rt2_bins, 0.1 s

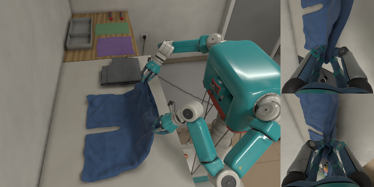R 495 -157 178, 59 24 -77, -66 69 -29, 0, tips 0 -9 124, 8 0 125, 0 5 127, -9 0 124. L 496 180 176, 58 -26 -78, -67 -69 -27, 4, tips 0 8 124, 7 0 126, 0 -9 126, -7 0 126. Base. Camera 649 735 946, -11 -72 -69, -99 15 0

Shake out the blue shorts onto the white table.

0 130 128 128 128 128 128 255 128 128 128 128 128 128 128 128 128 128 128 128 130 128 128 128 128 128 255 128 128 128 128 128 128 128 128 128 128 128 128 126 128 128
